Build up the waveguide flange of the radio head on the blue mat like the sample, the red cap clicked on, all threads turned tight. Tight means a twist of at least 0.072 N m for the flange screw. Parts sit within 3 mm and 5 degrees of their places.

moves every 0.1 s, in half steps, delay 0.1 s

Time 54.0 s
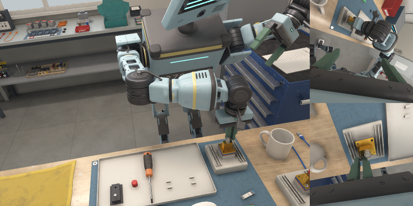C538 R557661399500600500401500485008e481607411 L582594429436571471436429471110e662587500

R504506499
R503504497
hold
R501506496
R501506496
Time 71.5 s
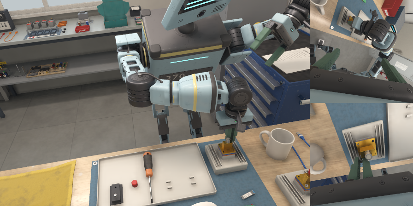C538 R558663399500600500401500485008e482609411 L582594429436571471436429471110e662587500

R500494500
R500488500
R500486500
R500486500
hold
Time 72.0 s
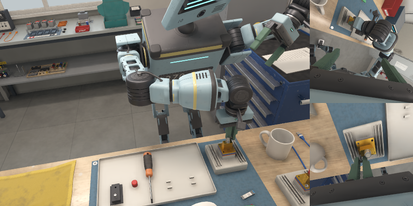C538 R557660399500600500401500485008e482608411 L582594429436571471436429471110e662587500

hold
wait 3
R500502500
R500506500
R500508500
R500510500
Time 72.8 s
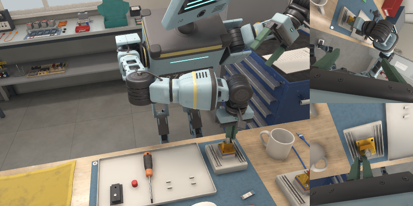C538 R558660399500600500401500485008e482608411 L582594429436571471436429471110e662587500

R500510500
R500510500
R500510500
R500510500
R500510500
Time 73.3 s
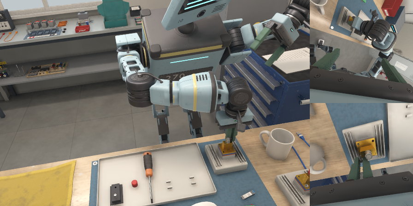C538 R558663399500600500401500485008e482609411 L582594429436571471436429471110e662587500

R500514500
R501500498
hold
hold
hold
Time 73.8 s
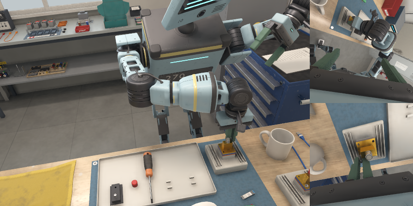C538 R558663399500600500401500485008e482609411 L582595429436571471436429471110e662587500

hold
hold
R498494499
R498486499
R500482500
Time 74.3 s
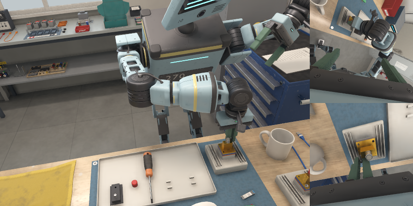C538 R558663399500600500401500485008e482609411 L582594429436571471436429471110e662587500

R502484501
hold
R500498500
hold
hold
hold
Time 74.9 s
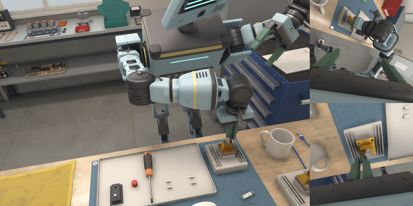C538 R558659399500600500401500485008e482607411 L582594429436571471436429471110e662587500

R500502500
R500506500
R498508499
R498510499
R500510500
R500510500
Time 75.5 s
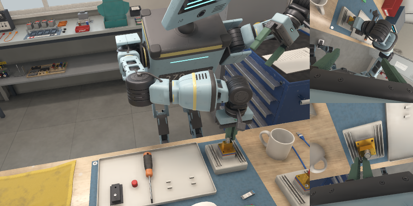C538 R557661399500600500401500485008e482608411 L582594429436571471436429471110e662587500

R500510500
R500510500
R500510500
R499510502
R499514502
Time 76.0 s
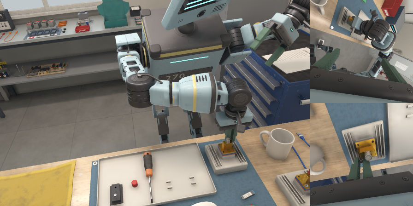C538 R557663399500600500401500485008e482609411 L582594429436571471436429471110e662587500

R501500498
R501498496500500500500
hold
R499500502
hold
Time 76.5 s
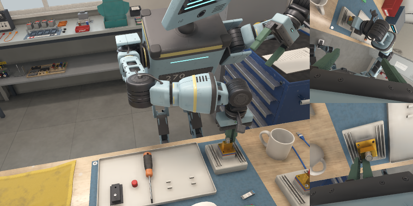C538 R558663399500600500401500485008e482610411 L582594428436571471436429471110e662587500

hold
R500492500
R500486500
R500482500
R500482500
